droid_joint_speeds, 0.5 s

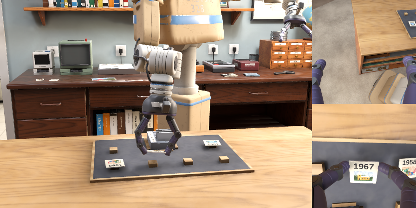R joints 16 20 29 77 34 -92 66, 325 -610 902, 5 -19 -98, -69 -72 11, 46, tips 0 -32 146, 0 31 146. L joints 87 64 -86 122 -44 -2 -172, 429 186 1152, 40 -61 -68, -78 -62 10, 126, tips 0 75 146, 0 -74 147. Torso joints 650. Base. Camera 879 -1303 1256, -60 76 -25, 78 62 0

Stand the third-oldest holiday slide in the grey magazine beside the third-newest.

[-0.87, -0.10, -0.88, 0.95, 0.71, 1.11, 0.44, 0.75, 0.000, 0.000, 0.000, 0.000, 0.000, 0.000, -0.01, 0.00, 0.00, -0.01, 0.01, 0.00, -0.01, 0.00, 0.000, 0.000, 0.000, 0.000, 0.000, 0.000, 0.002, 0.000, 0.000, 0.000]
